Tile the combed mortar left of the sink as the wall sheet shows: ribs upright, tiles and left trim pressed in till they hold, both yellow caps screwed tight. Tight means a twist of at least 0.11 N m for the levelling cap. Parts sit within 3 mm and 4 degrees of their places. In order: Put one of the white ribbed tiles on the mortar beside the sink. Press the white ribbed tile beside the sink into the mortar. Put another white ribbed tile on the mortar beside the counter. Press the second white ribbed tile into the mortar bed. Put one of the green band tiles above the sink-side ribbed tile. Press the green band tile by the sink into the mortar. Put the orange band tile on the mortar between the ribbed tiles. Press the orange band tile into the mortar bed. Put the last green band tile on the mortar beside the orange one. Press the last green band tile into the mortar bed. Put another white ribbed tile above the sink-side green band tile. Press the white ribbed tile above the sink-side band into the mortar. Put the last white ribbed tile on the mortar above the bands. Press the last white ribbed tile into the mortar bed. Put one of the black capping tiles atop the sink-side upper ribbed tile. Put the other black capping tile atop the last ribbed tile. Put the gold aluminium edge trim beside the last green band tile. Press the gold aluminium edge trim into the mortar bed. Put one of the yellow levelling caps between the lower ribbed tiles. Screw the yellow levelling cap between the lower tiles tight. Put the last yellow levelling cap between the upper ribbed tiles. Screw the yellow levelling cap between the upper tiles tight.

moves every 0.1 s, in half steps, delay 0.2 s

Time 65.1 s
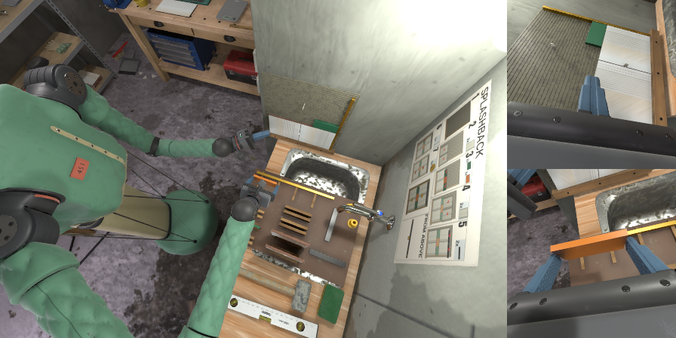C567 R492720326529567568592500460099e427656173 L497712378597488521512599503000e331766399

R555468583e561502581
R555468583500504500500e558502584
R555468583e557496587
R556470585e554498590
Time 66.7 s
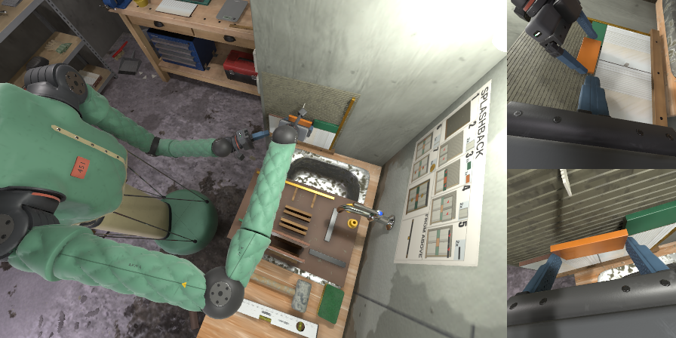C567 R529706383533567567589500455099e461655231 L496712378597488521512599503000e330766399

R499498503
R498498501
hold
hold
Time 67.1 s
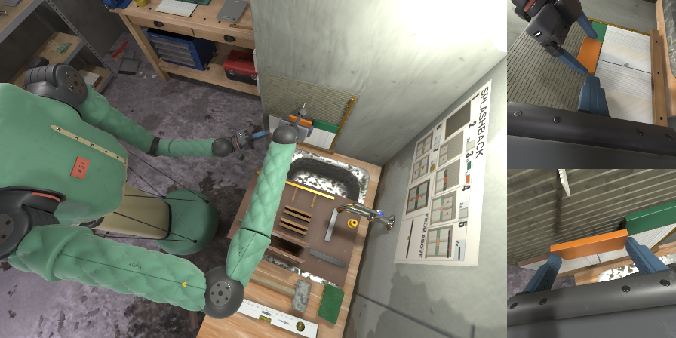C567 R529707384533567567589500455099e461655232 L497712378597488521512599503000e330766399

hold
R500498504 L533492501500500496500e544496490
R502498510 L570486501501500493500e576494479
R503500512 L592484502502500490500e593488469
R505500511 L595484503502500490500e592484467
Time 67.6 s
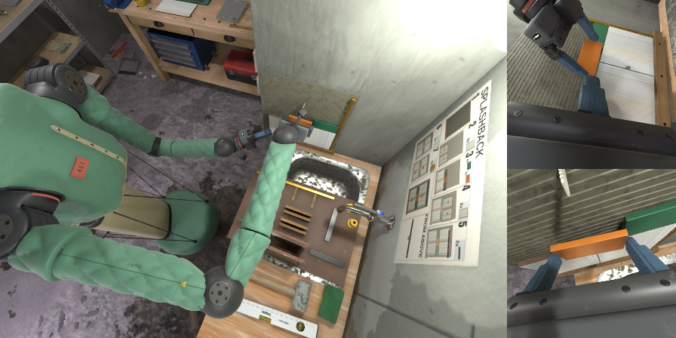C567 R529707384533567567589500455099e461655232 L502711378597486521514599503000e333766398

R501498508 L586484509502500490500e586482472
R498496505 L571486518501500493500e575482483
R497496503500500500500 L549488529500500496500e558484499
R499496503 L529492531
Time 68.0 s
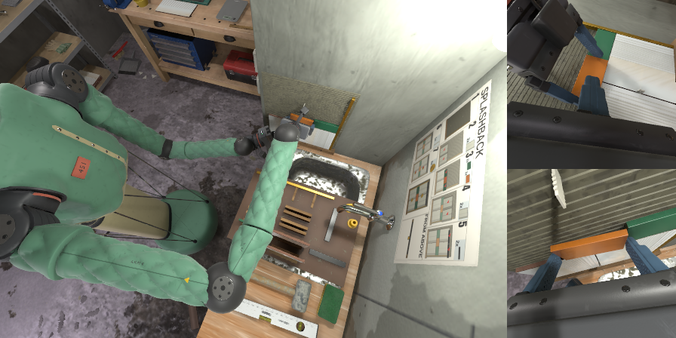C567 R531708386533567567589500455099e461655234 L522709380595479521521598505000e351763392

L512496523
R496498502
hold
hold
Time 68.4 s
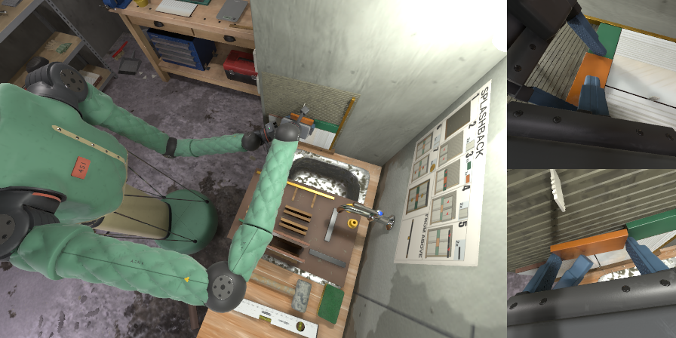C567 R531707386533567567589500455099e462655235 L528708385595477521522597505000e357761393

hold
hold
L496496500
hold
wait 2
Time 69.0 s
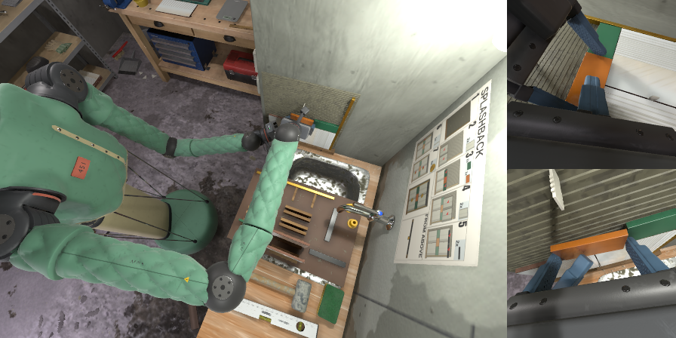C567 R531708386533567567589501455099e461655235 L528708385595478521522597505000e357761393

R496496502500500500514
R496496502500500500509
hold
hold
hold
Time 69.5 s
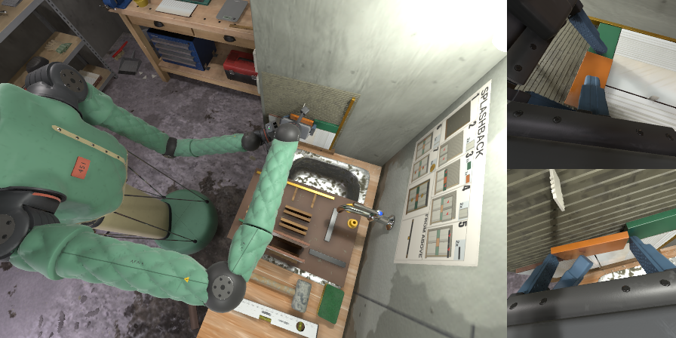C567 R531708386533567567589501455108e461655235 L528708385595478521522597505000e357761393

hold
R493482488 L499496503
R482454464 L501496506
R476438449 L499494509
R476442454e492472460 L499494509
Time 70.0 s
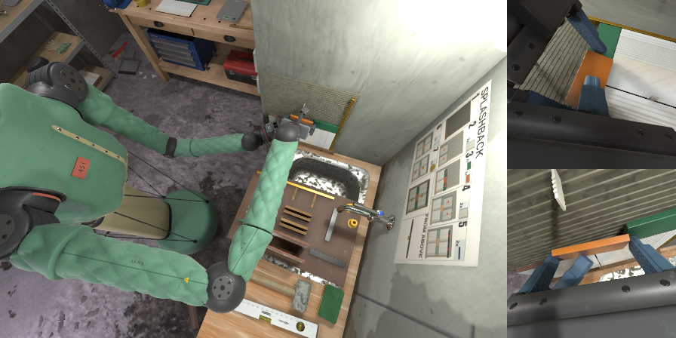C567 R531706385533567567589501455108e461655234 L528708385595478521522597505000e358761393

R481454467 L502496510
L504498514
R496496502 L504498515
hold
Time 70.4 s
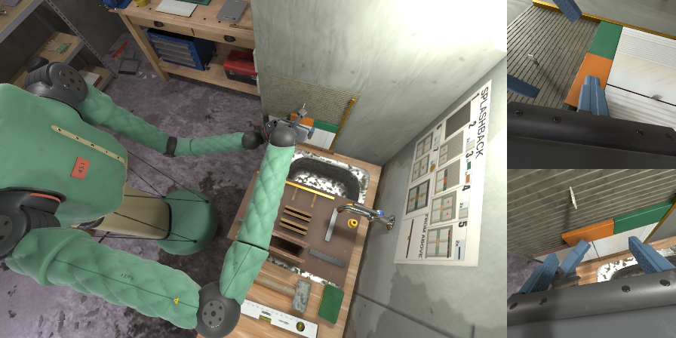C567 R527695375533567567589500455108e459648223 L528707386595478521522597505000e358761394

hold
hold
hold
hold
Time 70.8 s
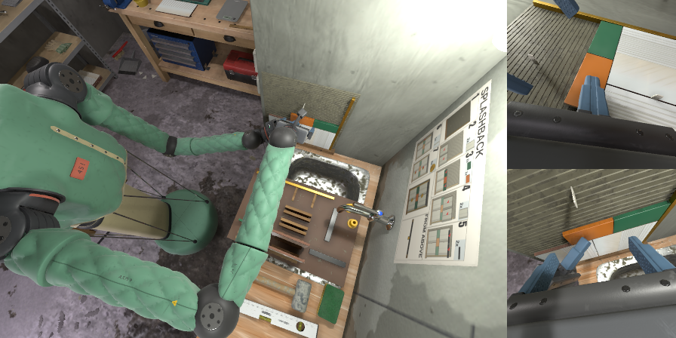C567 R526695375533567567589501455108e459648223 L529707386595477520522597505000e358761395

hold
R498496505
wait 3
R477498473 L476498495e492504492
R457498440 L446500480e467510488
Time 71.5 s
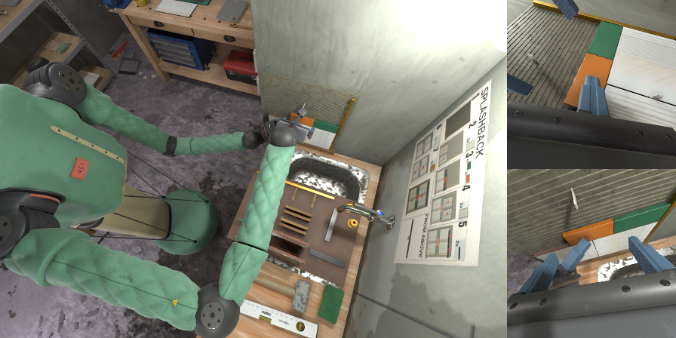C567 R527694375533567567589501455108e459648223 L529707386595477520522597505000e358761395

R443494418500498500500 L416500477499498503500e444516496
R439494409 L401498488500498504500e432516509
R438500407500498500500 L397502503498500505500e426514525
R442506410 L399506513498500505500e424508530
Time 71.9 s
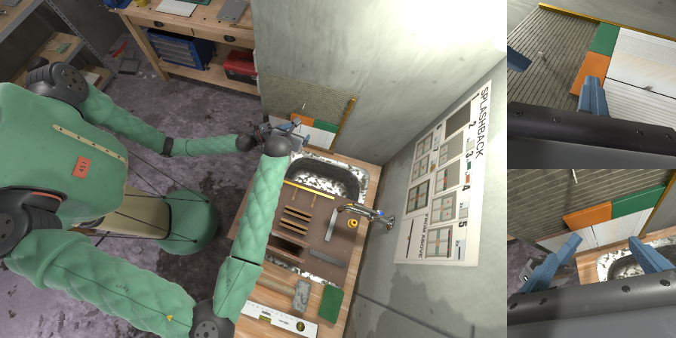C567 R520695365533567567590501456108e454648211 L519708383595479521521598505000e349763395

R443512413498496501500 L401508518498500505500e422506531
R444516415 L406508519498500505500e422504527
R443522411 L403510518498500505500e418502526
R444522415500498500500 L406506514500500504500e421498523
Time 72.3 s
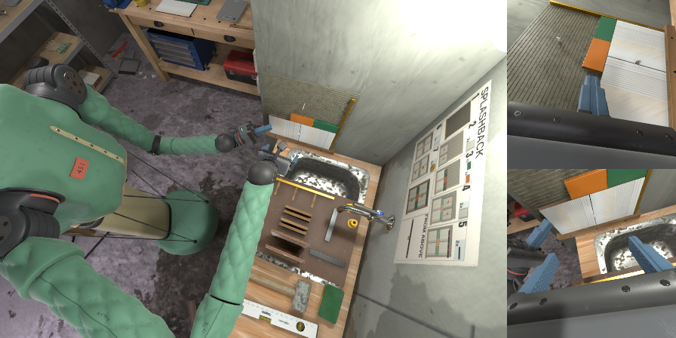C567 R507695344532567567590500457108e443647191 L497709384596483521517599504000e330766402

R444526415500496500500 L420504512500500504500e434496518
R444530415 L439504511e451496512
R448536418 L466502508e478498505
R448540420500498500500
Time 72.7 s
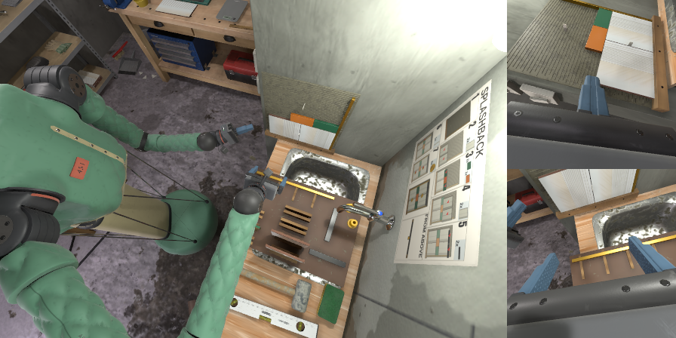C567 R495701324531567568591500458108e428648172 L477711387597487521512599503000e311765408

R449540422
R448540420498498501500
R447538421e427492451
R445540421500498500500e426486453
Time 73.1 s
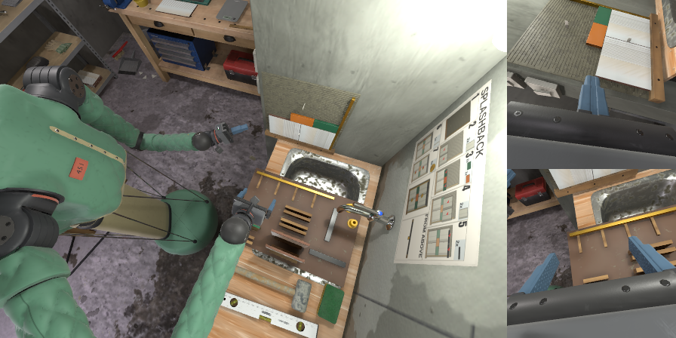C567 R484710305531567568591500459108e411649158 L473712387597488521512599503000e307765409

R446544419500498500500
R448550424500496500500
R459568446
R474582470
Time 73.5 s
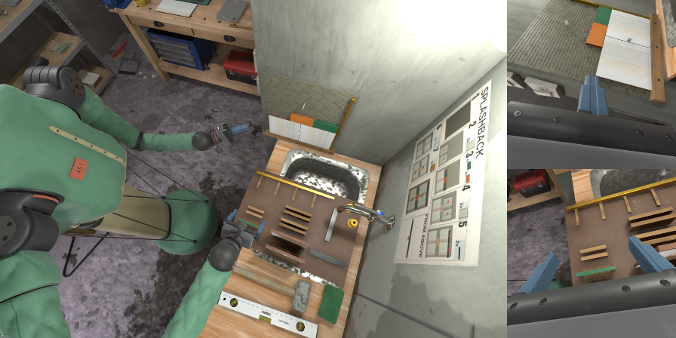C567 R473719287530567568592500460108e393646147 L473712387597488521512599503000e307765408

R491580495
R501560513
R499532513
hold
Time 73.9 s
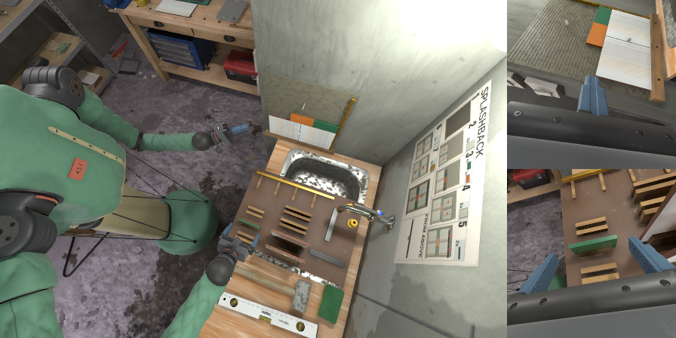C567 R468736279529567569592500462108e388650145 L473712387597488521512599503000e307765409

L494496501
hold
hold
R499498503
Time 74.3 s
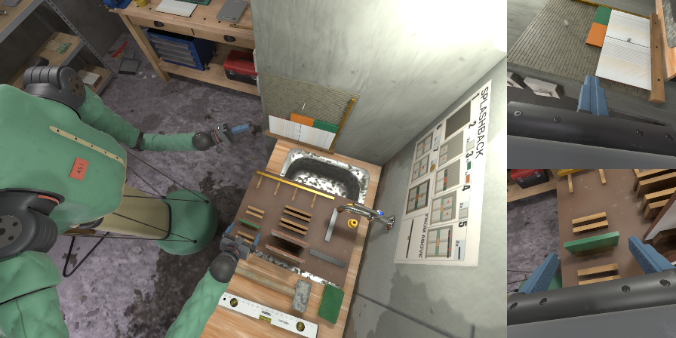C567 R468740280529567569592500462108e389652146 L473712387597488521512599503000e307765408

L502500504
R501498502 L500500504
hold
hold
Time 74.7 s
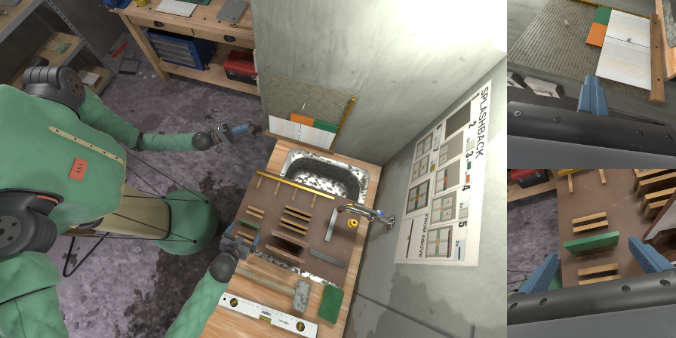C567 R468740280529567569592500462108e390652146 L473712387597488521512599503000e307765408

hold
R500522515e526510515
R504548529
R505552533
